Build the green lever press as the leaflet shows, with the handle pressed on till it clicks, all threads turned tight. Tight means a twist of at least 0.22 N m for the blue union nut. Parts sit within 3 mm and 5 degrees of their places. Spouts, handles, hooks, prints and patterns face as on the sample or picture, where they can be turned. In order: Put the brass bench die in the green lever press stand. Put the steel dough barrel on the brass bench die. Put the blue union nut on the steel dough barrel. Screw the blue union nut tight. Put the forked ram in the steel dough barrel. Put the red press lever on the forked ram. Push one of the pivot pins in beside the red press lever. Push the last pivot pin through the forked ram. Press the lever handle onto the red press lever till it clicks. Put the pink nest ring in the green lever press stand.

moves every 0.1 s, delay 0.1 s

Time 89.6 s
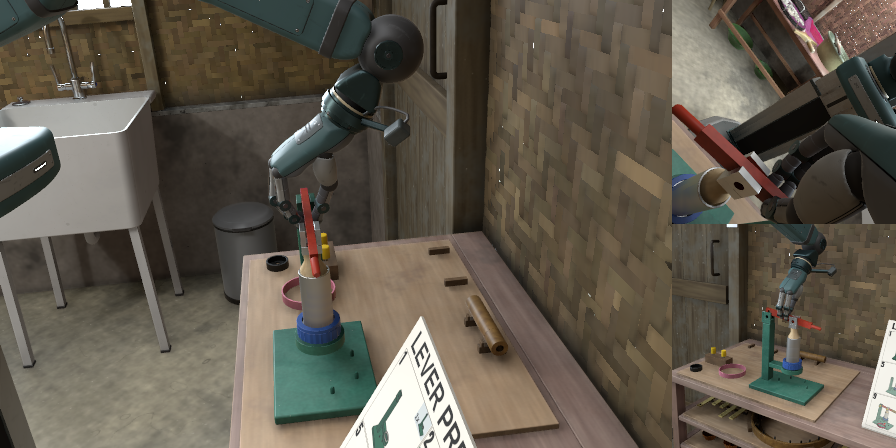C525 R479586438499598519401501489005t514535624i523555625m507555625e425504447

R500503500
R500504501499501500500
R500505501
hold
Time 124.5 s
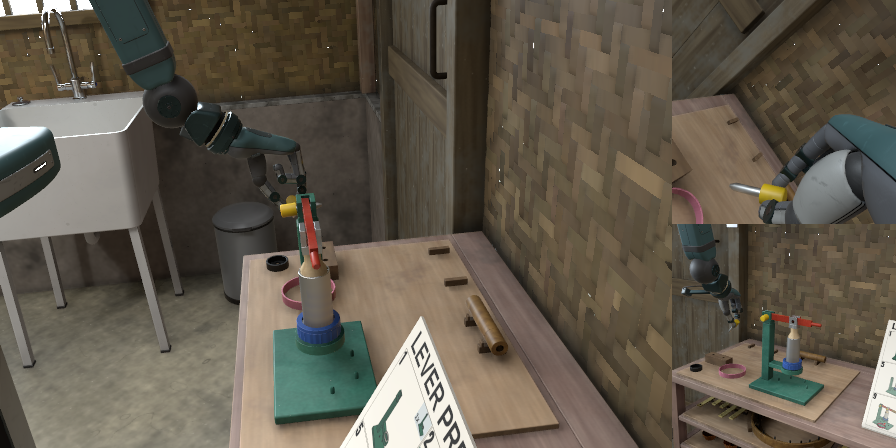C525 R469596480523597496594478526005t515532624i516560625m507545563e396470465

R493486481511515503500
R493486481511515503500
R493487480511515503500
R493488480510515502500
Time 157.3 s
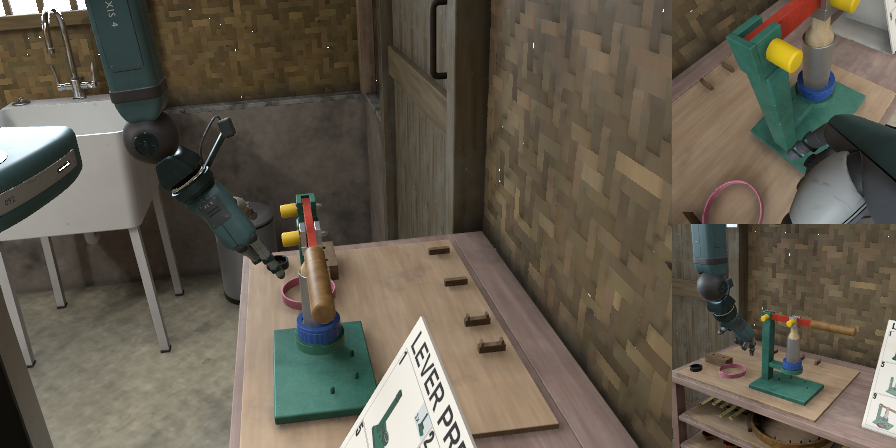C525 R460613472534570563544547424071t515488623i515605624m506543574e417479461

R503523519494486491500
R504522516493486490500
R505519512493487489500
R506517507492489489500
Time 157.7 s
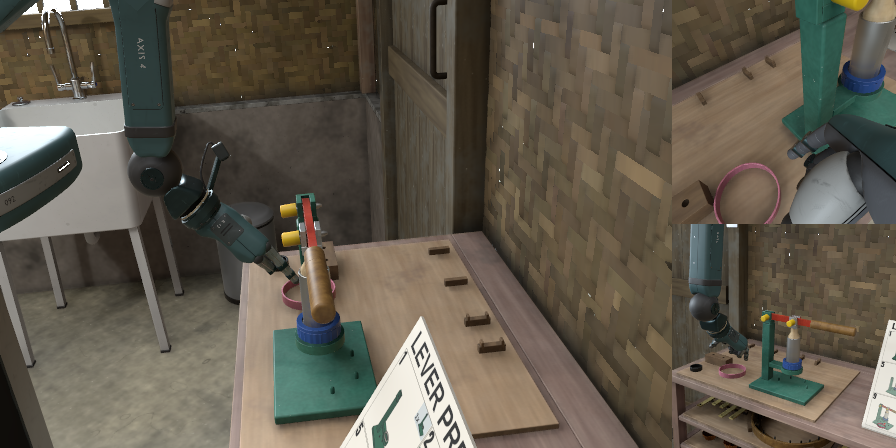C525 R461623480531571563566532432071t515488623i515605624m506543574e427492466

R508513500491490488500
R509510495491492488500
R509509493491494489500
R508509494492495491500
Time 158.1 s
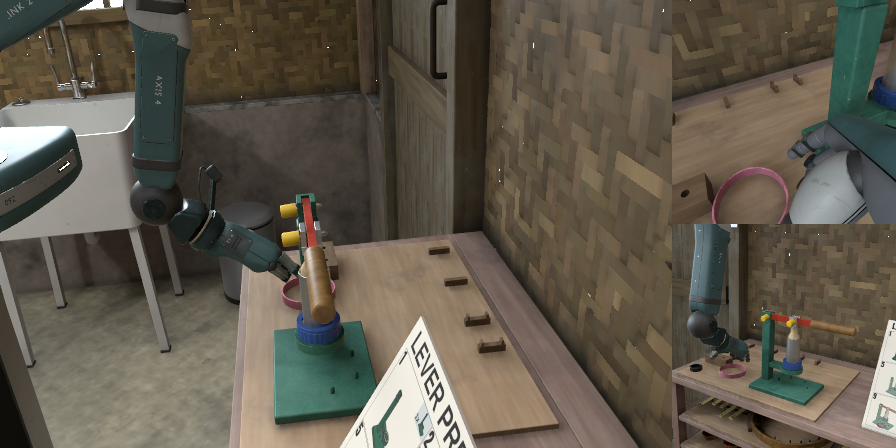C525 R465629480534573558579511440071t515488623i515605624m506543574e434503466

R507510498495496494500
R505511501497497497500
R503507501
R501502500500500499500
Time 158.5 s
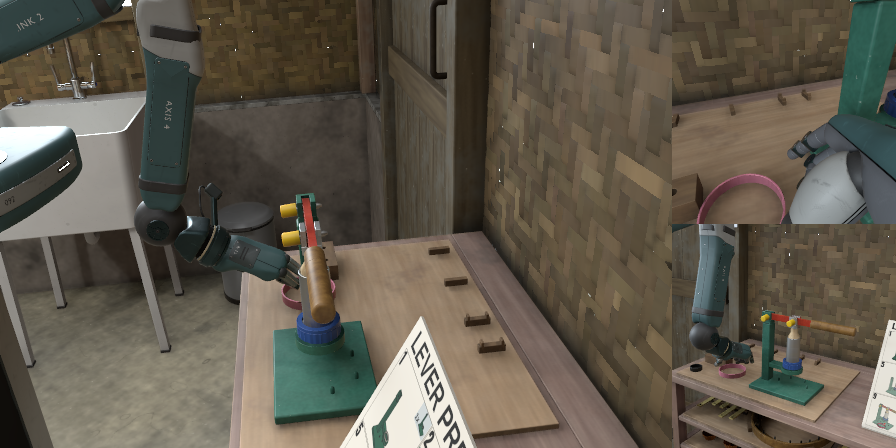C525 R468633479537575555583500444071t515488623i515605624m506543574e437509466

hold
hold
hold
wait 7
R503506504500499500500
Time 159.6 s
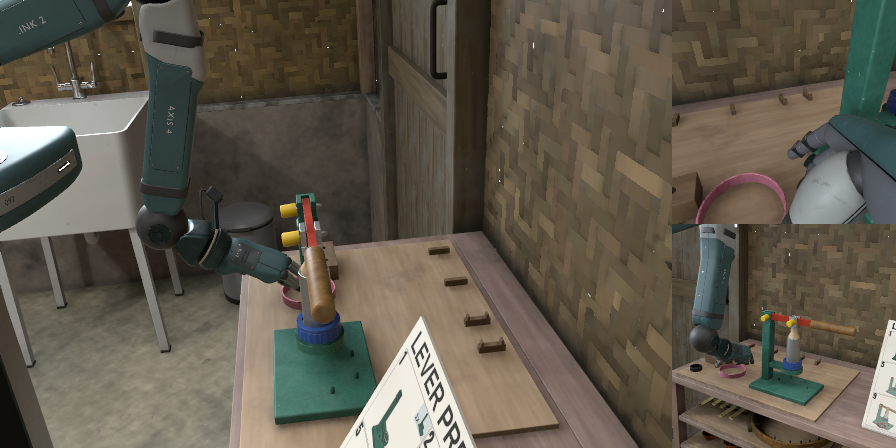C525 R468633479538574555583500444071t515488623i515605624m506543574e437509466

R505512507500498500500
R506516508500498500500
R506516508500498500500
R505515507
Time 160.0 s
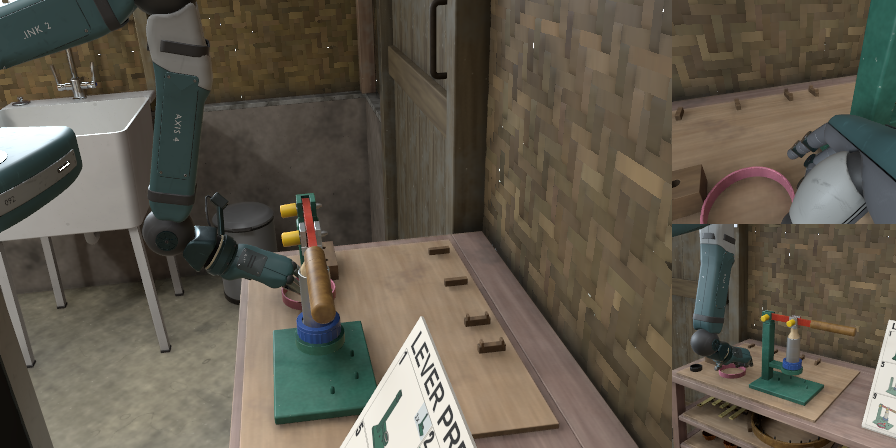C525 R469638481537574556584500446071t515488623i515605624m506543574e438514468

R504512506500499500500
R503507504500499500500
R501502501
hold
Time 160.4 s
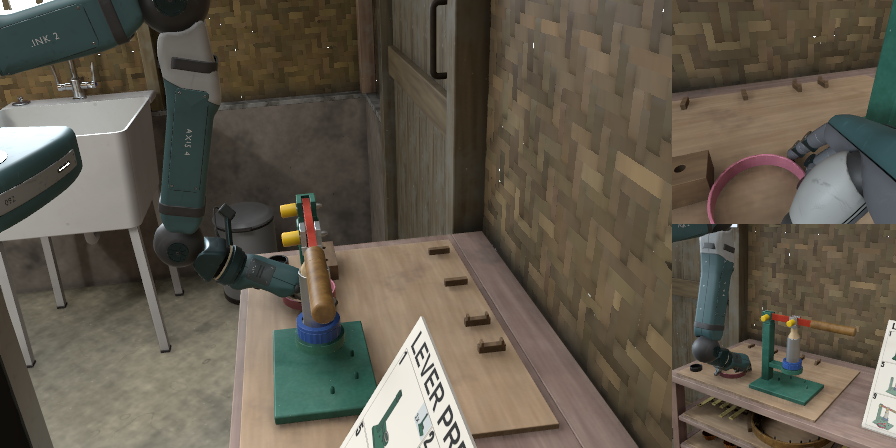C525 R471643484535574557585500447071t515488623i515605624m506543574e439519470

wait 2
Rt500510502i500491502
Ri500489502
Rt500509501
Rt500501500i500499500
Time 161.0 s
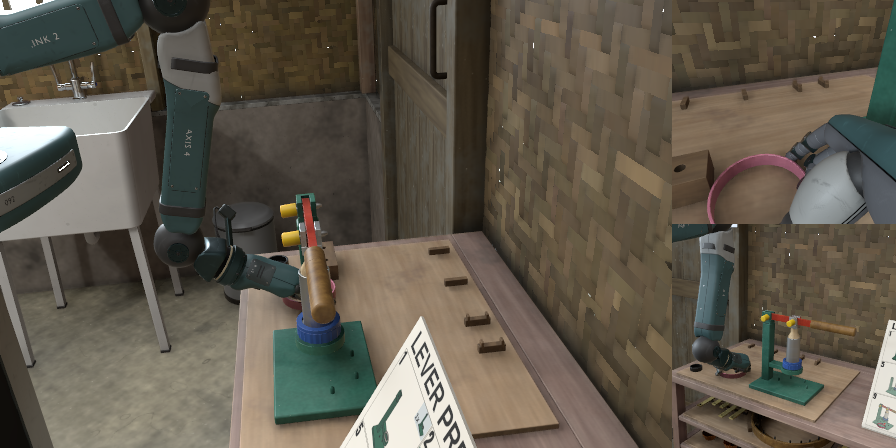C525 R471643484535574557585500447059t515495624i515597625m506543574e439519469

Rt500504501i500496501
Rt500509502i500492502m500500497
hold
Ri500492501m500500497
Rm500500497
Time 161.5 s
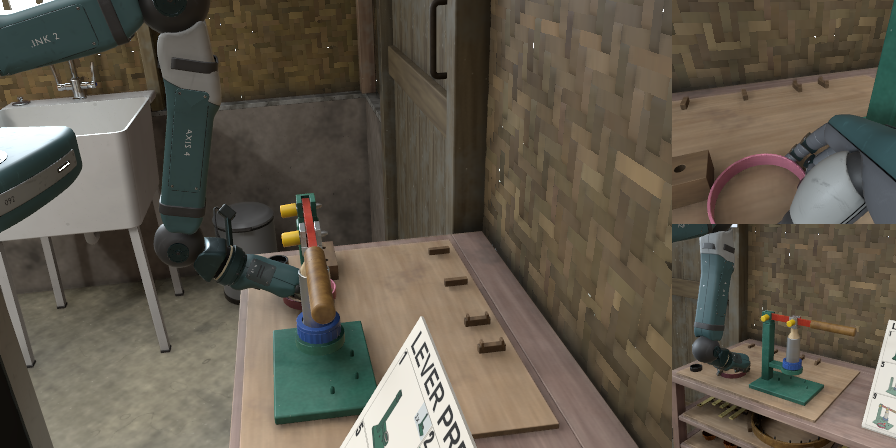C525 R471643484535574557585500447058t515497625i515597626m506543571e439519469

Rm500500497
Rm500500497
R500499500
R500493500m500500497
